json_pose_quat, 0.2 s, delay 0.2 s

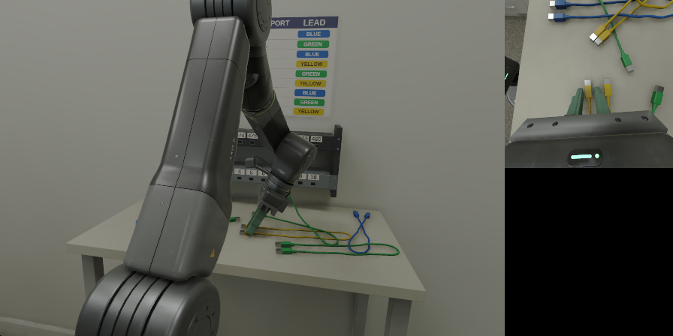R 494 131 821, -21 42 -88, 89 46 1, 20. Base. Camera -145 -244 1144, 84 50 -22, 51 -86 3
{"arm": {"position": [0.494, 0.131, 0.821], "rotation": [0.207, -0.501, -0.830, -0.129], "gripper": 0.020}, "base": [0.000, 0.000, 0.000]}

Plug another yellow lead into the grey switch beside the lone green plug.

{"arm": {"position": [0.494, 0.131, 0.816], "rotation": [0.207, -0.502, -0.830, -0.129], "gripper": 0.000}}
